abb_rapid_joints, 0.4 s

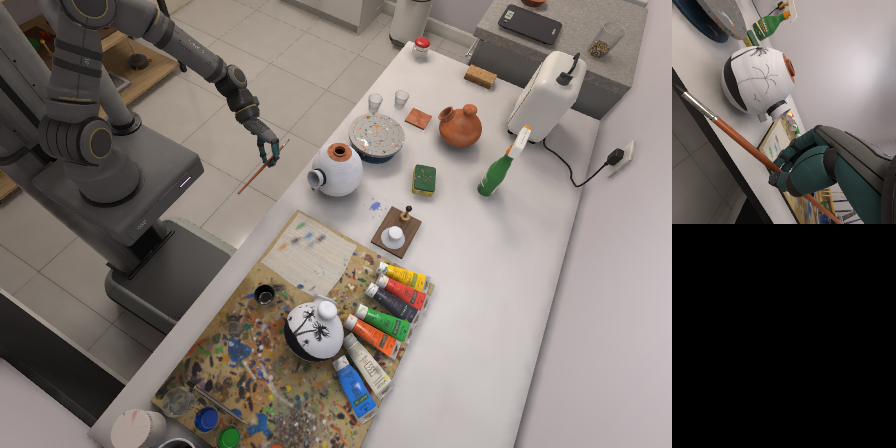R joints -107 36 -44 116 -41 46 97, 329 276 852, 17 -37 -91, 98 -2 19, 7, tips 13 33 104, 18 50 105, 4 54 105. Torso joints 505. Base. Camera 750 -212 1633, -18 46 -87, 87 49 8
MoveAbsJ [-106.9,36.5,-43.5,116.4,-40.6,45.7,96.6], vmax, fine, tool0;
g_MoveTo 6.8;
Set_thumb [12.6,32.7,104.2];
Set_index [17.6,50.1,105.1];
Set_middle [3.6,54.2,105.3];
Set_torso [504.9];
Set_base [0.0,0.0,0.0];

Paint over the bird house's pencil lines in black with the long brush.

MoveAbsJ [-106.6,37.4,-42.1,115.2,-40.9,45.8,98.2], vmax, fine, tool0;
g_MoveTo 4.4;
Set_thumb [12.5,33.9,104.4];
Set_index [17.5,48.3,104.5];
Set_base [0.0,0.2,0.0];
